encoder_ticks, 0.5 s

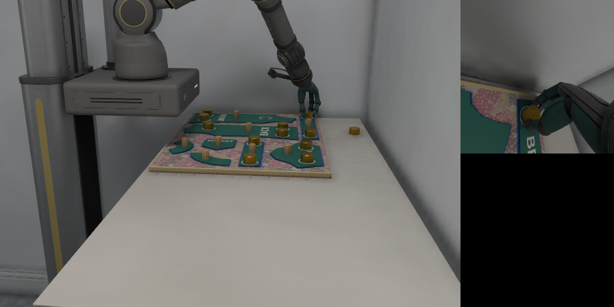R joints -3 59 30 95 71 -4 -109, 495 284 31, 0 0 -100, 64 77 0, 23, tips 13 21 105, 18 57 106, 3 57 105. Torso joints 565. Base. Camera 416 -1176 365, -11 95 -31, 99 11 0
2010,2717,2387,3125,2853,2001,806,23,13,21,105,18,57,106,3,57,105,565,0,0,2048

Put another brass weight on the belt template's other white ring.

2011,2717,2387,3125,2853,2003,806,32,13,16,105,18,62,106,3,60,105,565,0,0,2048
